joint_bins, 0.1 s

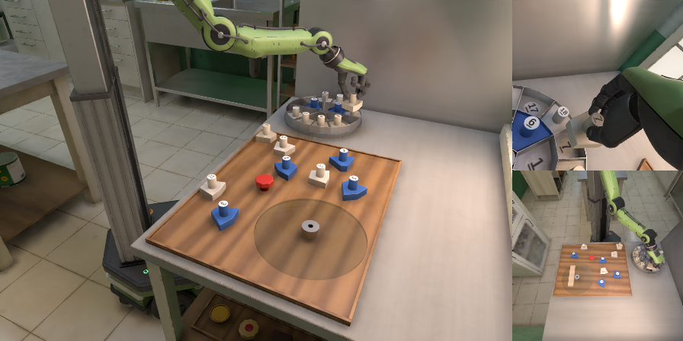R joints 30 4 58 -42 5, 682 -205 126, 16 -2 -99, 98 -9 16, 15, tips 15 32 124, 24 62 125, 6 62 124, -10 43 56. Torso joints 866. Base. Camera 139 -1204 568, 18 81 -56, 97 -22 -1

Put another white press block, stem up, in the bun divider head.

128 128 129 128 128 1 128 128 128 128 128 128 128 128 128 128 128 128 128 128 128 128
